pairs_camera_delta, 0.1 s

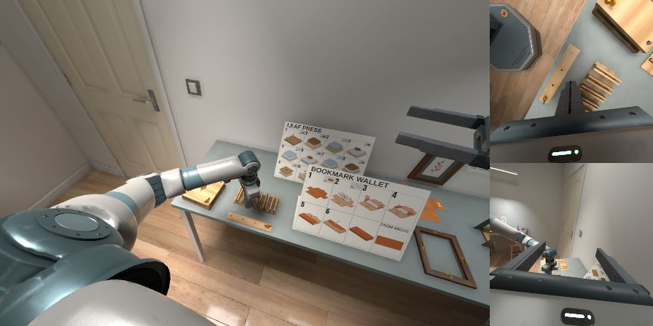R 375 -89 462, -78 -36 51, 62 -55 56, 128. L 15 186 900, 1 72 70, -35 -65 67, 2. Base. Camera 833, 0 -72 -70

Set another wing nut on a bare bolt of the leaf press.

R: position x=+0 y=+0 z=+0 rotation rx=+0.1 ry=+0.0 rz=+0.0 | L: position x=-29 y=-29 z=+17 rotation rx=+0.1 ry=-8.7 rz=-7.8 grip=-2 | base forward=+0 left=+0 turn_left=+0.0
